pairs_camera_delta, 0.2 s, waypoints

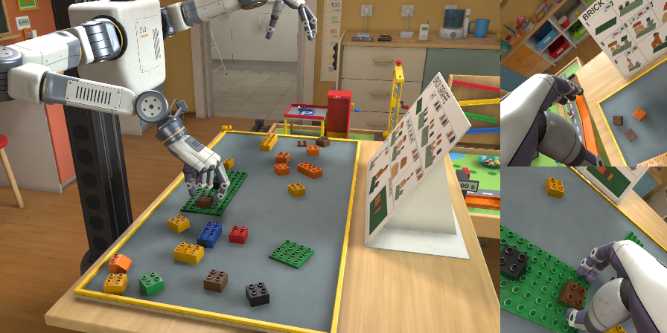R -100 59 1034, 1 91 41, 95 11 -28, 45, tips 14 16 124, 23 76 125, 6 76 125, -10 41 61, -22 40 55. L 109 -362 1263, 1 91 40, -97 -9 24, 96, tips 15 12 123, 21 -106 124, 4 -106 125, -13 -107 122, -28 -104 102. Camera 517, -1 -91 -40

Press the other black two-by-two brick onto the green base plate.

R: position x=-2 y=-6 z=-47 rotation rx=+1.7 ry=+5.8 rz=+0.5 grip=-1 thumb thumb_x=+1 thumb_y=+2 thumb_z=+0 index index_x=+1 index_y=+0 index_z=+0 middle middle_x=+1 middle_y=+0 middle_z=+0 ring ring_x=+0 ring_y=-1 ring_z=+5 little little_x=+1 little_y=-2 little_z=+3 | L: position x=+0 y=+0 z=+0
